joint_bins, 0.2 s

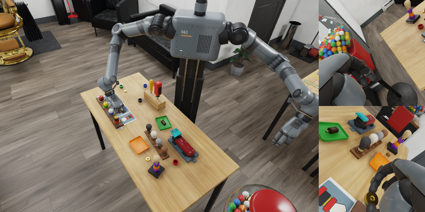R joints -29 70 -6 104 104 -41 -71, 331 -432 106, -1 0 -100, 60 80 0, 9, tips 17 28 107, 25 62 109, 6 45 65, -13 42 58. L joints 1 62 6 95 86 -69 -40, 518 470 284, 0 0 -100, -77 64 0, 58, tips 17 -10 124, 27 -84 125, 6 -85 125, -13 -40 66. Torso joints 837. Base. Camera 1205 -7 1064, -71 -13 -69, -19 98 1

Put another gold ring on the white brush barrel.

104 128 148 117 146 140 128 15 128 128 128 128 128 128 128 128 128 128 128 128 129 128 128 128 128 128 128 155 128 128 128 128 128 128 128 128 128 128 128 128 127 128 128 128
